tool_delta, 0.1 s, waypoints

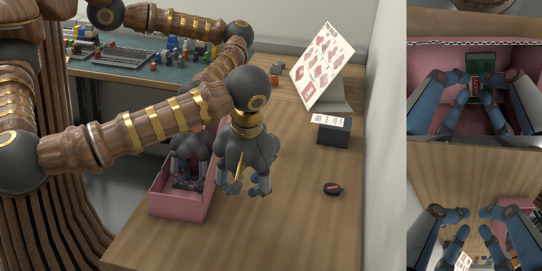R 107 591 854, 8 94 34, -54 -25 80, 30, tips 0 -25 179, 25 0 179, 0 25 179, -25 0 179. L -13 825 1200, 1 100 0, -53 0 84, 30, tips 0 25 178, 24 0 179, 0 -25 179, -23 0 177. Base. Camera 1707, 1 49 87, 100 -2 0

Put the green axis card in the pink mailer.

R500500500500500500499t500500500i500500500m500500500r500500500 L502504512500501500542t500524500i521500500m500480500r469499502 B500500500
